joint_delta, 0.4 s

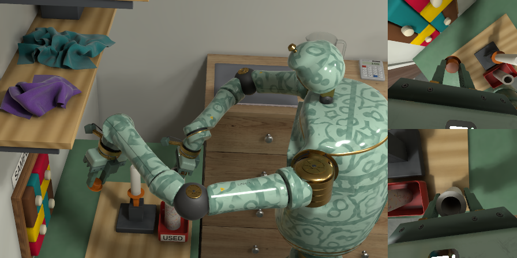R joints 76 28 -94 98 -149 82 33, 502 -76 70, 31 11 -95, 35 -94 1, 54. L joints 93 34 -73 72 -144 107 142, 645 246 295, 35 1 -94, -59 -77 -23, 30. Torso joints 365. Base. Camera 64 1539 1481, 19 -79 -58, -97 -25 3

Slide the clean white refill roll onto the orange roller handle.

R499501500502495498503493 L500500500500500500500471 B500500500
